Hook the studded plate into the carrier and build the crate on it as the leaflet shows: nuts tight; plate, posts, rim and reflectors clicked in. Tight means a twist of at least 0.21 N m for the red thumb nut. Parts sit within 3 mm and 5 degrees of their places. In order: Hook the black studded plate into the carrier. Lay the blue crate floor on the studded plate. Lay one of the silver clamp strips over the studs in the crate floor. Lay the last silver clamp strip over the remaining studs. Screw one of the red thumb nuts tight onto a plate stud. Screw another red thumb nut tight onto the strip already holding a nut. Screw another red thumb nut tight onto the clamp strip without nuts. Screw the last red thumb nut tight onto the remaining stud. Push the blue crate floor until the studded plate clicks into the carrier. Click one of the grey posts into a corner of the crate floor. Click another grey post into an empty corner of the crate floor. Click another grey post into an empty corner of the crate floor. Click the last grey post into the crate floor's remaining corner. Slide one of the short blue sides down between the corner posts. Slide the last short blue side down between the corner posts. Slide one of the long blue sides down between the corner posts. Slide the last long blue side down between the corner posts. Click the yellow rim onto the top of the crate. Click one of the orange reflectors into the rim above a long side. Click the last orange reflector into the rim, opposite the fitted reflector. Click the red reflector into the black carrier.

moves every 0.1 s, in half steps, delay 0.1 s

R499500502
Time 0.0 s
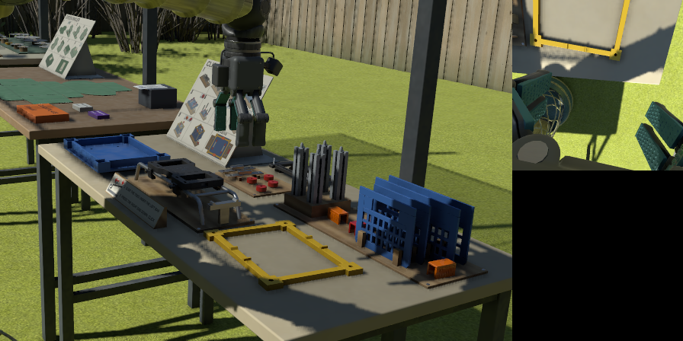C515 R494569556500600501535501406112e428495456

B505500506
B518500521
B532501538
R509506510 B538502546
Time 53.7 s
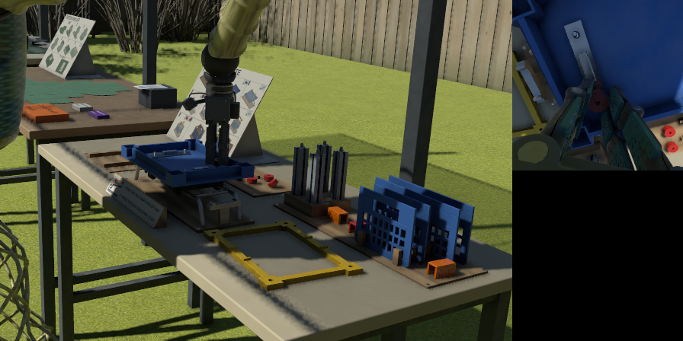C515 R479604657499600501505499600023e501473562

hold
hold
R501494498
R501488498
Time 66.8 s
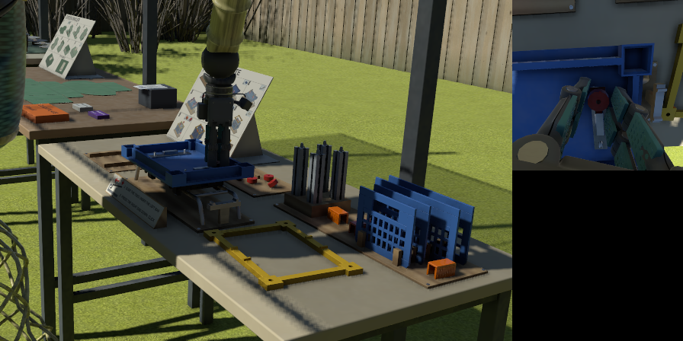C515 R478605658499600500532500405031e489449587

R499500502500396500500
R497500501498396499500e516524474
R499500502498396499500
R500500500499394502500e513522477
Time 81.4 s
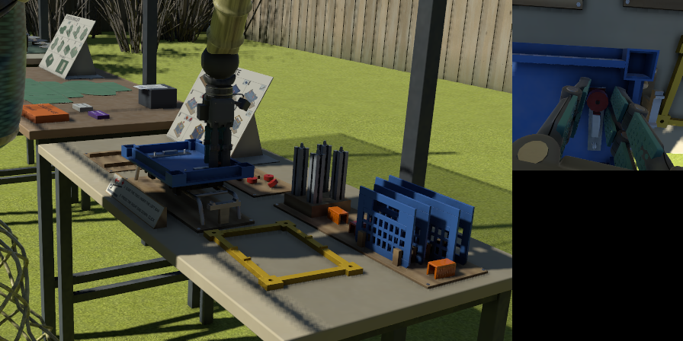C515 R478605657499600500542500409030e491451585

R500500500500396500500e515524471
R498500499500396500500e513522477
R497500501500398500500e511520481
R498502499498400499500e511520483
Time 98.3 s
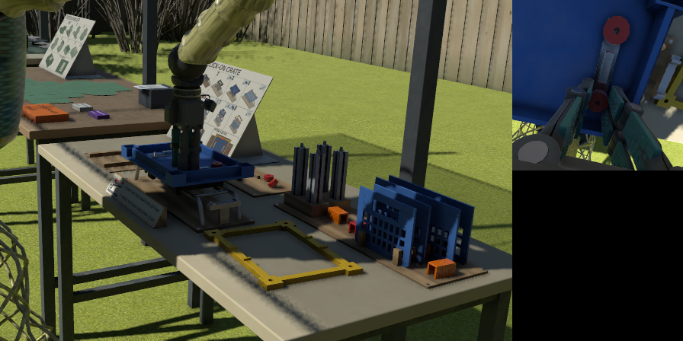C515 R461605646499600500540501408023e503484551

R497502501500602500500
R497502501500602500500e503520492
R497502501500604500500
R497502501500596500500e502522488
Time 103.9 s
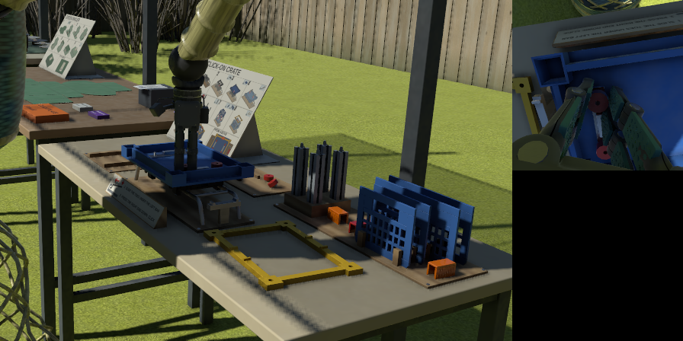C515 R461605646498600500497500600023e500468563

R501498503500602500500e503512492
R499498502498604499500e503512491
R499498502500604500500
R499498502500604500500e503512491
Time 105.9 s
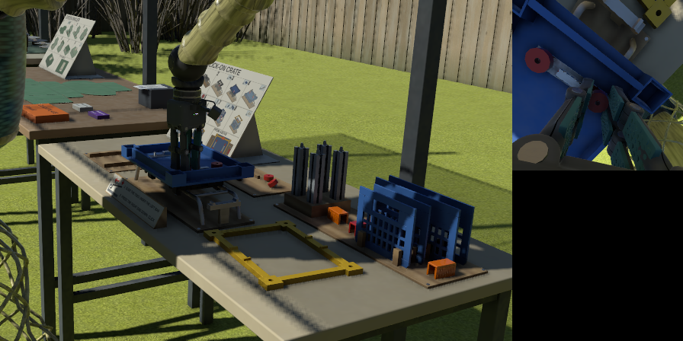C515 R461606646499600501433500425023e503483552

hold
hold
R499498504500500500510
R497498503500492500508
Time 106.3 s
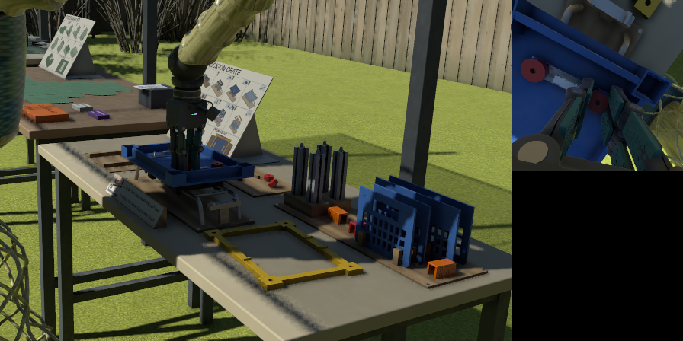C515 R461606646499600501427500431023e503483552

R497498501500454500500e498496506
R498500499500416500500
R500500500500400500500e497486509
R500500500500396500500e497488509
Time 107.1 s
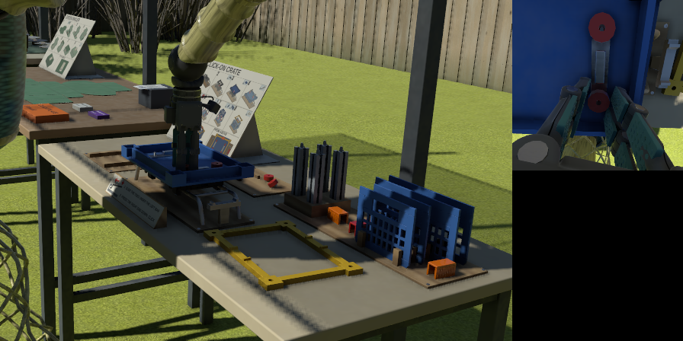C515 R461605646499600501539501408031e502478555

R498500499498396499500e490458533
R499498502500396500500
R499498502500398500500
R500500500500400500500
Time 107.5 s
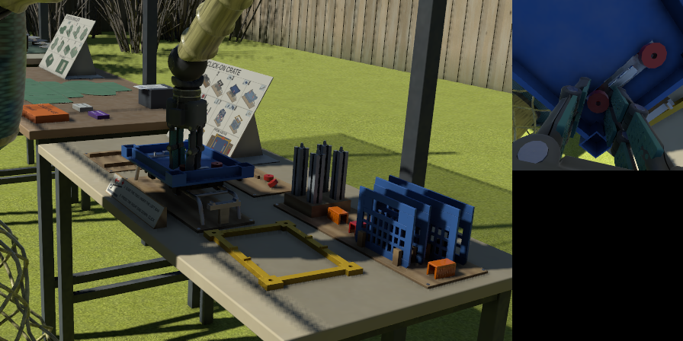C515 R461605646499600500593501463031e500471560

R501500498500400500500e496484511
R500500500500398500500e497490508
R499498502500396500500e497490509
R499498502500396500500e497488509
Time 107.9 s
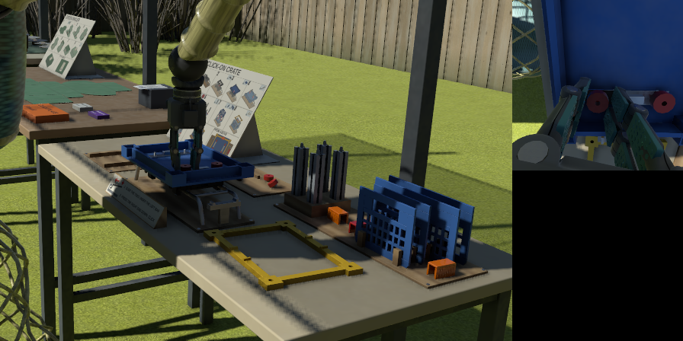C515 R461606646499600501593501538031e499468563

R500500500500396500500e497490509
R500500500500396500500e497490509
R500500500500398500500e497490509
R500500500500398500500e497490509
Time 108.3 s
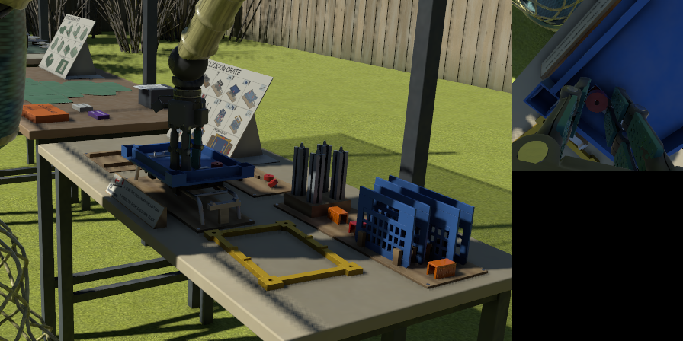C515 R461605646499600500538500592031e499465565

R498498499500396500500e495490509
R498498499500396500500e495490507
R500498500500396500500e495492507
R500500500500398500500
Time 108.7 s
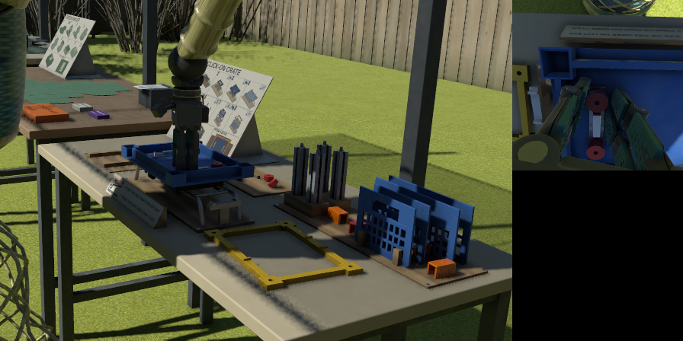C515 R461605646499600500461499592031e498463567

R499500502500400500500e497492509
R499500502500402500500
R500500500500402500500e498494506
R500498500500400500500
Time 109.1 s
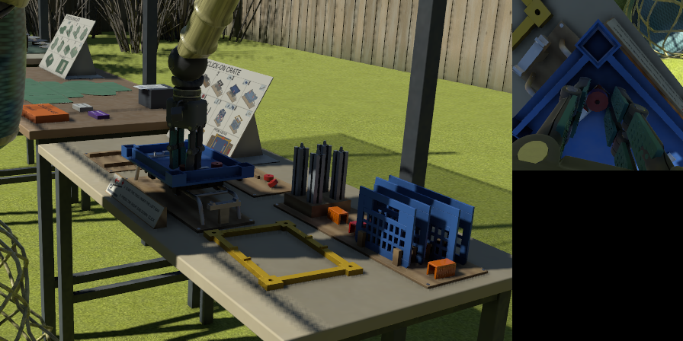C515 R461606646499600500408499540031e497461569

R500498500500400500500e497494503
R500500500500414500500
R500500500500452500500
hold
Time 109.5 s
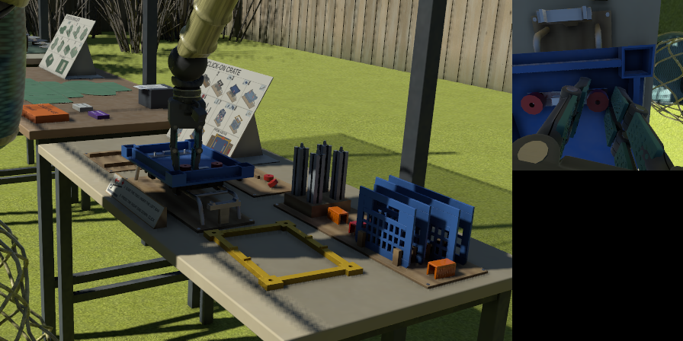C515 R461605646499600500403499475031e496459570

hold
R500500500500544500488e504508495
R500500500500588500500
R500500500500602500500e505510491
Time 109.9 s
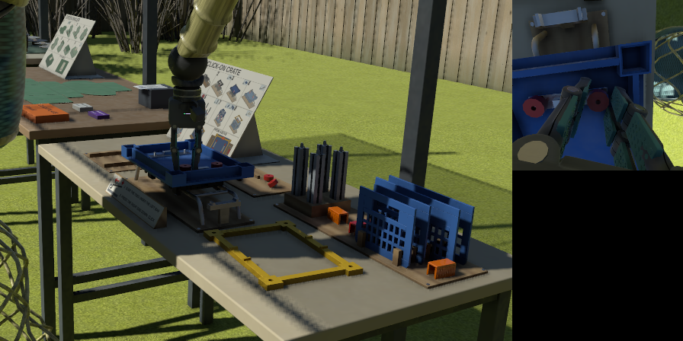C515 R461605646499600500400499495024e496459570

R499500502500602500500
R499500502500604500500e503510491
R499500502500604500494e503512491
R499500502500604500500e505510491
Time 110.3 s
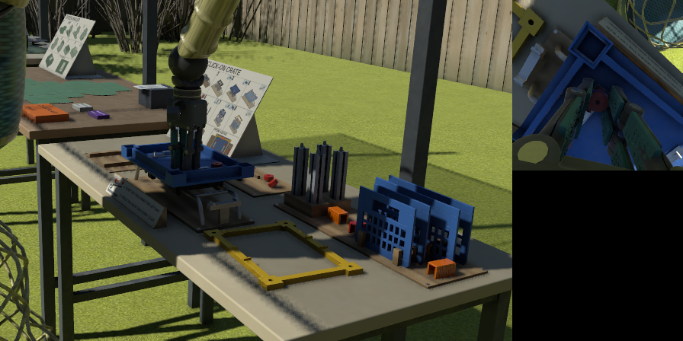C515 R461605646499600500426499567023e497461569

R499500502500604500500e505510493
R499500502500604500500e503510491
R499500502500604500500e503510491
R499500502500604500500e505510493
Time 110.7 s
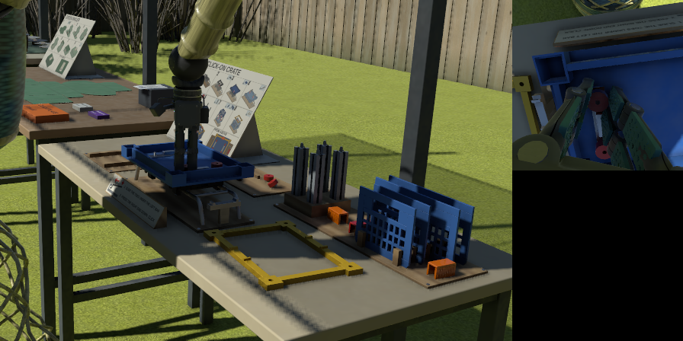C515 R461605646498600500496500600023e498463567

R499500502500602500500e505510493
R499500502500602500500e503512492
R499500502500604500500e503512492
R499500502500604500500e503512492
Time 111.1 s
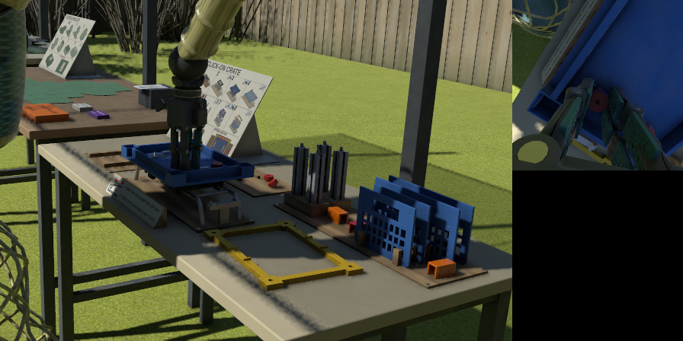C515 R461605646499600501567501574023e499465565

R499500502500604500500e505512493
R499500502500604500500e505512493
R499500502500604500500e503512492
R499500502500604500500e503514491
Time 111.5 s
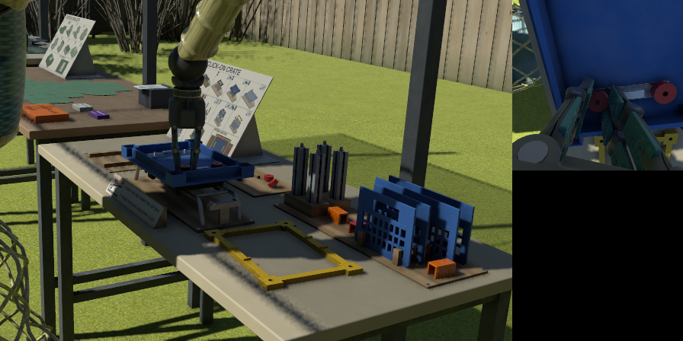C515 R461605646499600501600501504023e500468563

R499500502500604500500e503514491
R499500504500604500500e505514493
R499500504500602500500
R499500502500604500500e503514491
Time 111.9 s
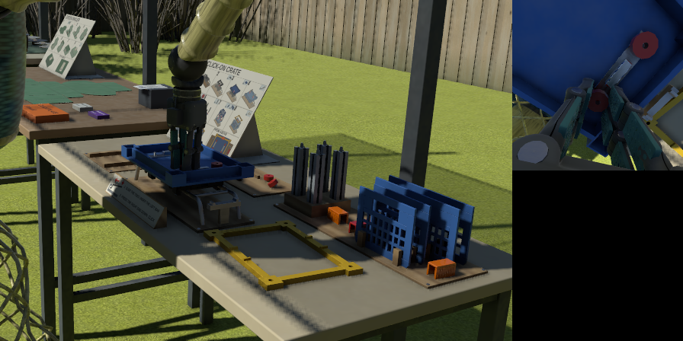C515 R461605646499600500573501432023e500471561

R499500502500604500500
R499500502500604500500e504516489
R499500502500602500500
R499500502500604500500e506516489
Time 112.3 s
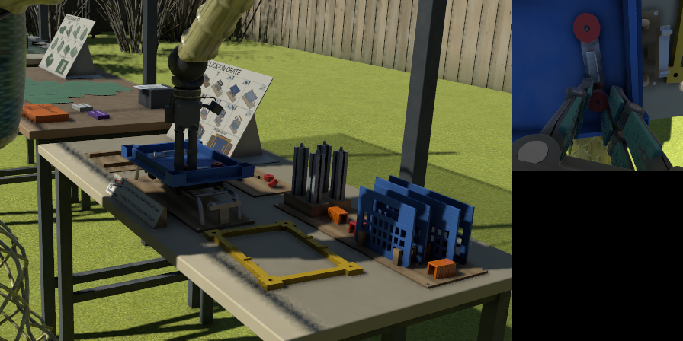C515 R461605646499600500504500400023e501473559

R499500502500604500500
R499500502500604500500e504516489
R497500501500576500500
R497500501500534500500
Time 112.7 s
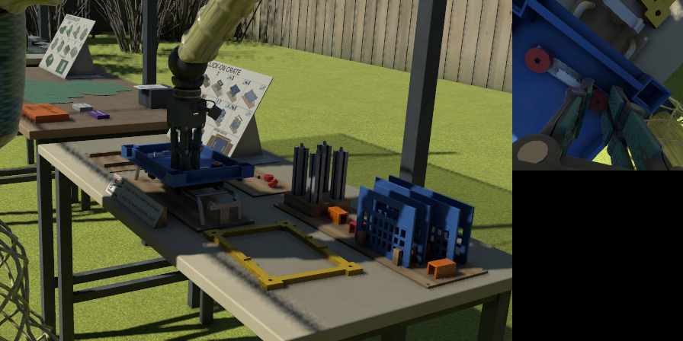C515 R461605646499600500434499425023e502476557

hold
hold
R497500501500498500510
R497500503500498500508
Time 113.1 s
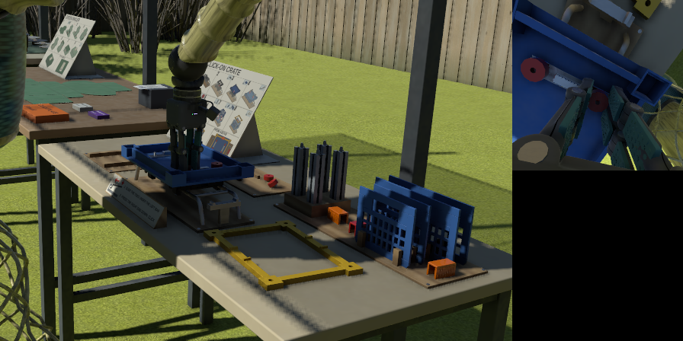C515 R461605646499600500428499431023e502477556

hold
hold
R498500499500490500500
R498500499500452500500e500496500
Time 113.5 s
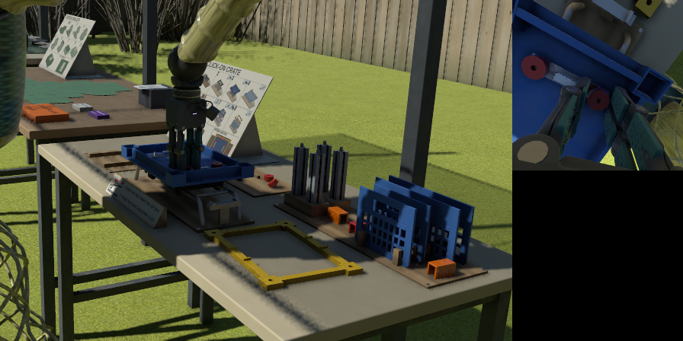C515 R461606646499600500429499430031e502477557

R500500500500414500500
R500500500500400500500e488450534
R500500500500398500500
R499500502500398500500
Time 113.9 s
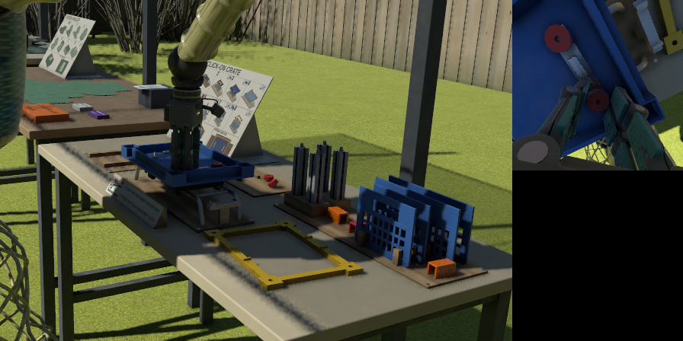C515 R461606646499600501484500401031e501472560

R500498500500400500500e494486511
R501498498500400500500e495492507
R500498500500400500500
R499498502500400500500e497490509
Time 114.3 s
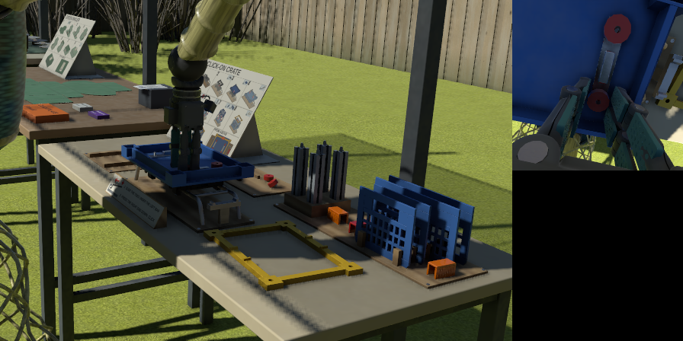C515 R461606646498600501557501418031e499467564

R499500502500402500500
R500502500500402500500e497492509
R500500500500402500500e497492508
R498498499500402500500e497492508
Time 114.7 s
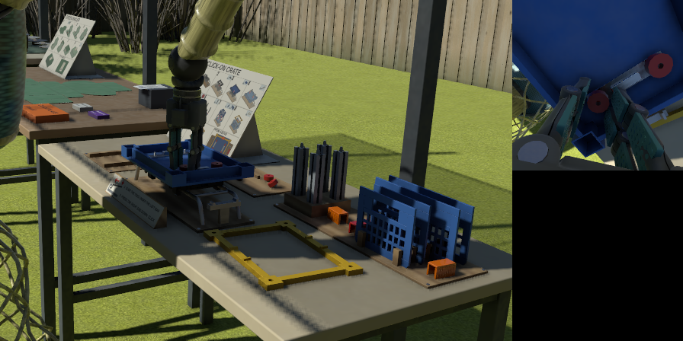C515 R461606646498600501598502478031e498465566

R500500500500400500500
R500500500500402500500e495490509
R499498502500402500500e496494505
R500500500500400500500
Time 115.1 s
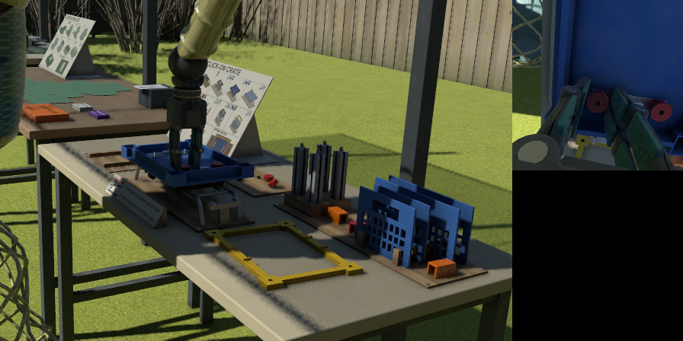C515 R461606646498600500586501551031e497463568

R500500500500400500500e497490509
R497500501500400500500e500494506
R500500500500400500500
R500500500500402500500e497492508
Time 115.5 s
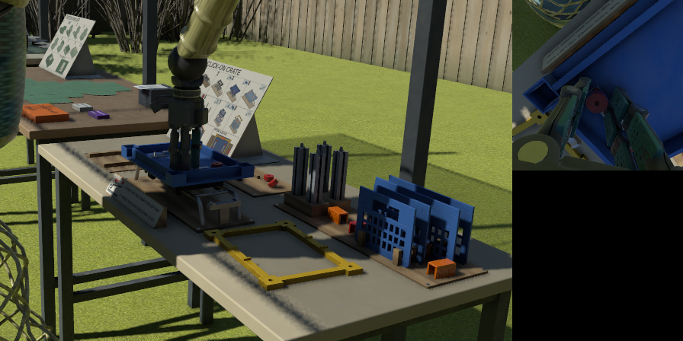C515 R461606646498600500527500596031e497461569

R499498502500402500500
R500498500500402500500e497494503
R500500500500400500500
R500500500500400500500e497492503
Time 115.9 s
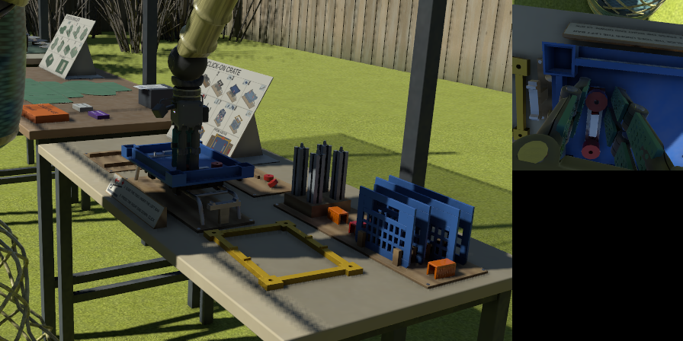C515 R461606646499600500455499589031e496459571

R500498500500402500500
R498500499500402500500e499496504
R499500502500402500500
R499500502500400500500e499496504
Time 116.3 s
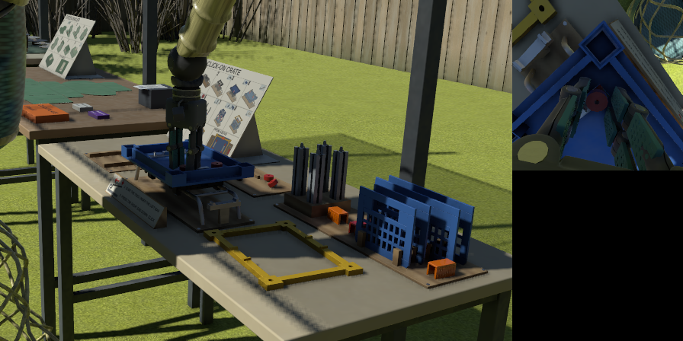C515 R461606646499600500406499534031e495457572

R500500500500400500500
R500500500500424500500e499496502
R500498500500464500500
hold
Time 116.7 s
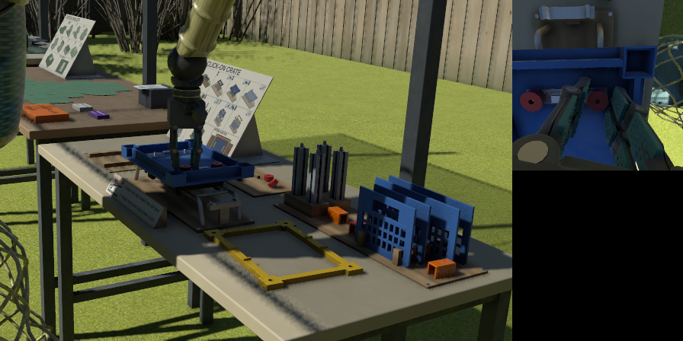C515 R461605646499600501404499472031e494456574

hold
hold
R500500500500542500488
R500500500500584500500e502506494
R499500502500598500500
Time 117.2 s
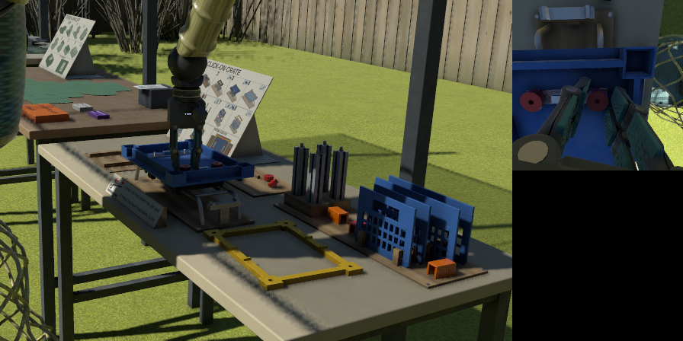C515 R461606646499600501401499484027e495456574

R497500501500600500500e505508493
R497500501500600500500
R497500501500602500493e505508491
R497500501500602500504
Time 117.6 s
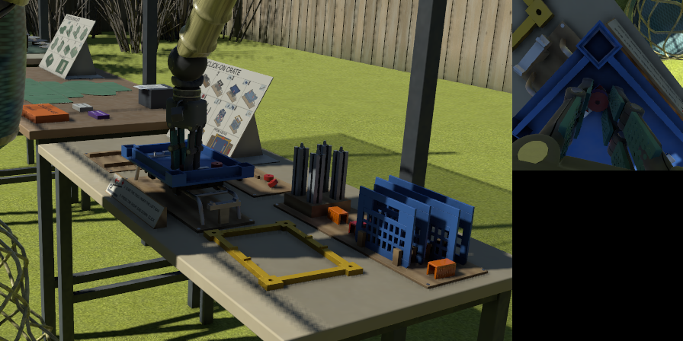C515 R461606646499600500417499556024e495458572

R497500501502600501500e503510491
R497500501500600500500e506512489
R497500501500602500500
R497500501500604500500e505508491
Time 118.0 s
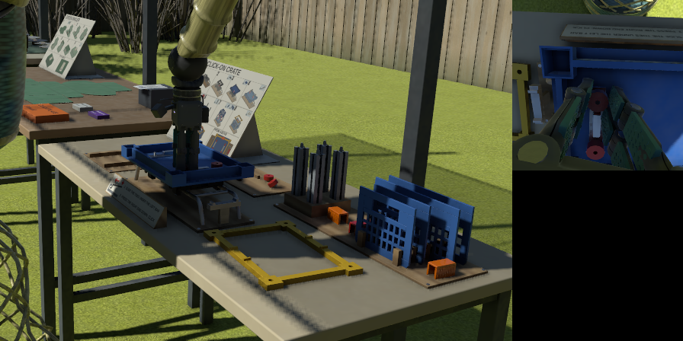C515 R461606646499600500479500598024e496460571

R497500501500604500500
R497500501500604500500e503510491
R497500501500604500500
R497500501500604500500e506512489
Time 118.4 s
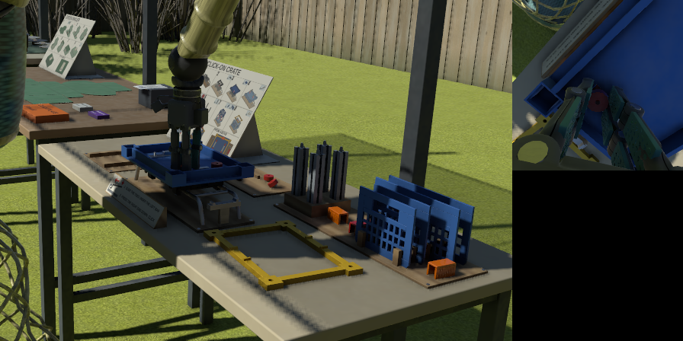C515 R461606646499600500554501584024e497461569

R497500501500602500500
R497500501502600501500e504512489
R497500501501598498500e505512487
R497500501500598500500
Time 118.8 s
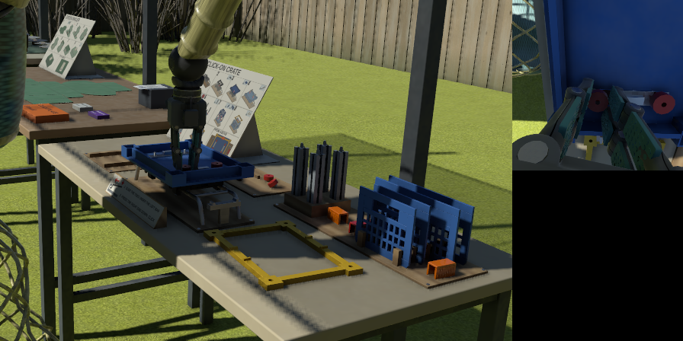C515 R461606646499600500598501522024e498463567

R497500501500598500500e505510491
R497500501500600500500
R497500501502600501500e504512489
R497500501502598501500e505516487
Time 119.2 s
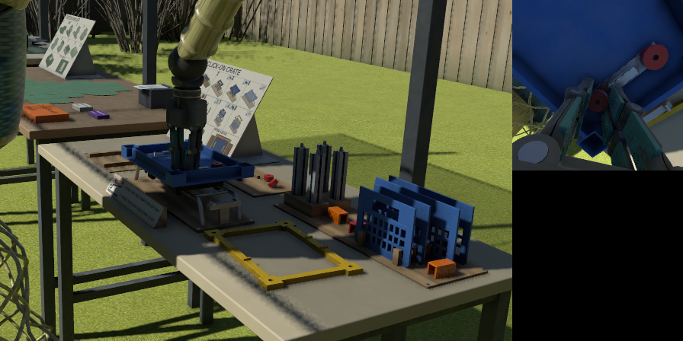C515 R461606646499600500586501449023e498465566

R497500501500598500500e507516487
R497500501500602500500
R497500503500604500500e504514489
R497500503500604500500
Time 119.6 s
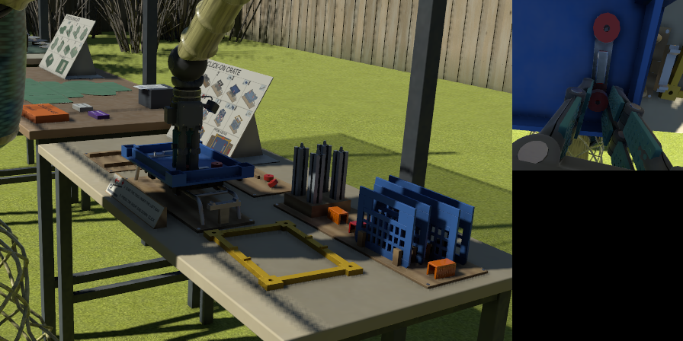C515 R461606646499600500528500404023e499467564

R497500501502604501500e504514489
R497500501502604501500e505516487
R497500503500598500500e510530478
R497500503500564500500e510532478
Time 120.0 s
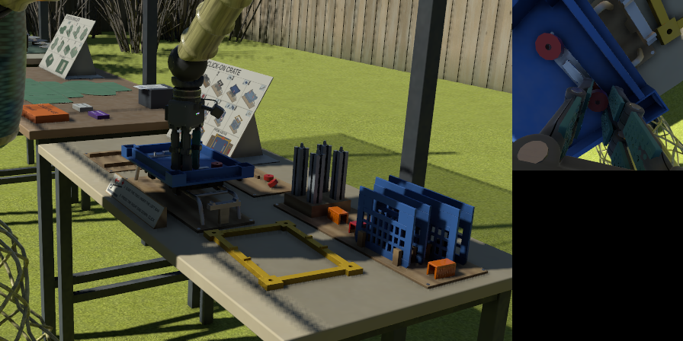C515 R461606646499600500451500413023e500470561

R497500503502524501500
hold
hold
R499500502500500500500
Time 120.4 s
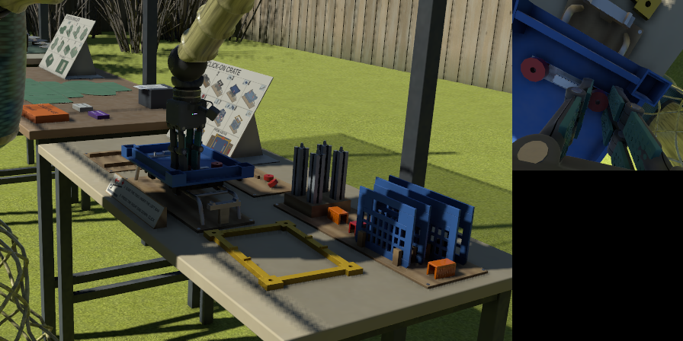C515 R461606646499600500428499430023e501474559

hold
hold
hold
R500500500500500500500
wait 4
R497500501502460501510
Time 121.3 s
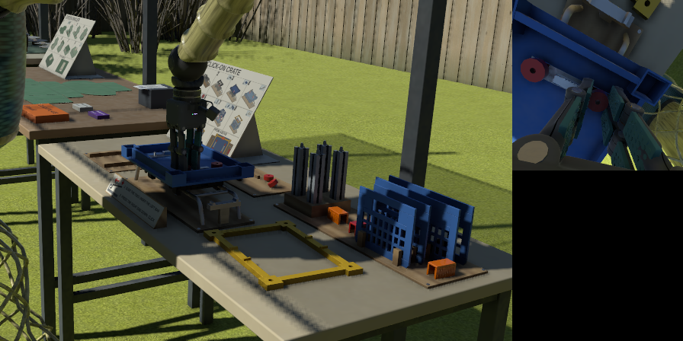C515 R461606646499600500428499431023e502474559

R497500503502424501507
R497500503500410500500e487456536
R499498502500404500500
R499498502500402500500
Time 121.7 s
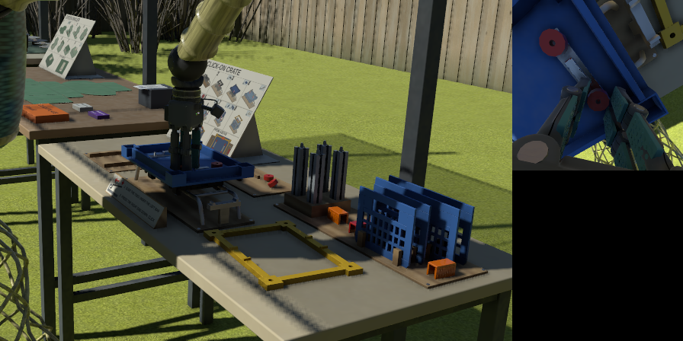C515 R461606646499600501474500403031e500469562

R500498500500402500500e495486513
R501500498500400500500
R500502500500400500500e497490509
R499500502500402500500e497494508
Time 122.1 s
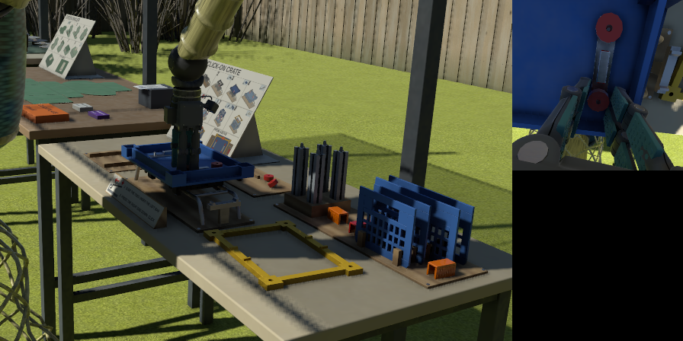C515 R461606646498600501548501412030e498464566

R500498500500402500500e497492508
R500498500500400500500e497490509
R500500500500400500500
R500500500500402500500e495490509
